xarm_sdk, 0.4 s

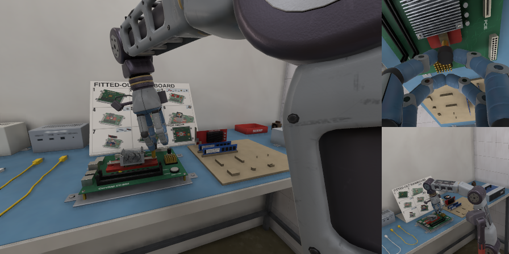R 716 116 81, -4 -21 -98, 97 -23 1, 16, tips 18 -16 147, 18 17 146, -18 6 143, -18 -6 143. Base. Head -19 12. Camera 305 160 214, 92 -32 -22, -32 -95 0
arm.set_servo_cartesian([715.7, 115.7, 80.9, 179.6, 12.2, 76.4])
arm.set_gripper_position(110)
arm.move_thumb(18.1, -15.7, 146.7)
arm.move_index(18.4, 16.7, 146.5)
arm.move_middle(-18.4, 6.3, 142.8)
arm.move_ring(-18.4, -5.7, 142.7)
base.move(0.0, 0.0, 0.0)
head.move(-18.9, 12.4)

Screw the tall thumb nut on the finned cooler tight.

arm.set_servo_cartesian([704.3, 125.8, 81.1, 179.6, 11.8, 18.6])
arm.set_gripper_position(8)
arm.move_thumb(18.1, -5.7, 142.7)
arm.move_index(17.4, 3.8, 141.7)
arm.move_middle(-18.4, 4.5, 142.0)
arm.move_ring(-18.4, -3.7, 141.7)
base.move(0.0, 0.1, 0.0)
head.move(-18.9, 12.5)
